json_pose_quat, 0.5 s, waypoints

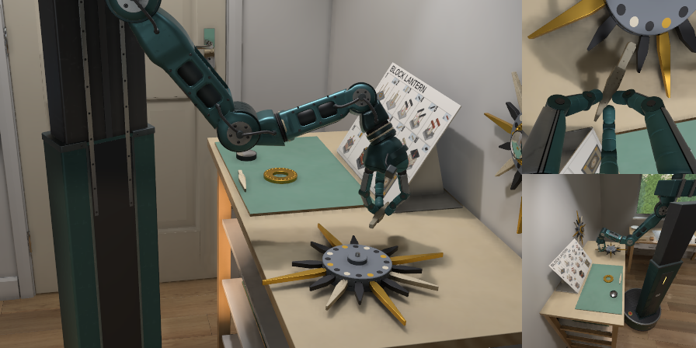R 388 414 82, -1 0 -100, -94 -34 1, 16, tips 0 -19 152, 12 7 152, -13 8 152. Base. Camera 1332 -668 742, -72 57 -39, 61 79 2
{"arm": {"position": [0.388, 0.414, 0.082], "rotation": [0.004, 0.817, -0.577, -0.003], "gripper": 0.016, "thumb": [0.000, -0.019, 0.152], "index": [0.012, 0.007, 0.152], "middle": [-0.013, 0.008, 0.152]}, "base": [0.000, 0.000, 0.000]}

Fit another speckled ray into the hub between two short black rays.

{"arm": {"position": [0.394, 0.410, 0.083], "rotation": [0.002, 0.813, -0.583, -0.001], "gripper": 0.012, "thumb": [0.000, -0.015, 0.151], "index": [0.011, 0.005, 0.151], "middle": [-0.013, 0.006, 0.151]}}
